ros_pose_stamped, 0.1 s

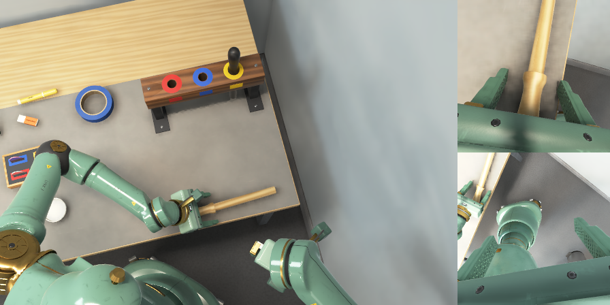R 345 -224 404, 0 0 -100, 0 -100 0, 110. L 411 5 19, 48 -42 -77, -67 -75 0, 71. Base. Camera 268 -146 1388, 22 13 -97, 52 -85 0
right_pose: {position: {x: 0.3453, y: -0.2237, z: 0.4038}, orientation: {x: -1.000, y: 0.000, z: 0.000, w: 0.000}}
right_gripper: {position: 0.1100}
left_pose: {position: {x: 0.4114, y: 0.0047, z: 0.0191}, orientation: {x: 0.879, y: -0.336, z: 0.317, w: 0.121}}
left_gripper: {position: 0.0711}
base: {forward: 0.0000, left: 0.0000, turn_left: 0.000}

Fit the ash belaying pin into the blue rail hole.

right_pose: {position: {x: 0.3454, y: -0.2239, z: 0.4037}, orientation: {x: -1.000, y: 0.000, z: 0.000, w: 0.000}}
left_pose: {position: {x: 0.4118, y: 0.0047, z: 0.0187}, orientation: {x: 0.879, y: -0.336, z: 0.317, w: 0.121}}
left_gripper: {position: 0.0311}
base: {forward: 0.0001, left: 0.0002, turn_left: 0.000}
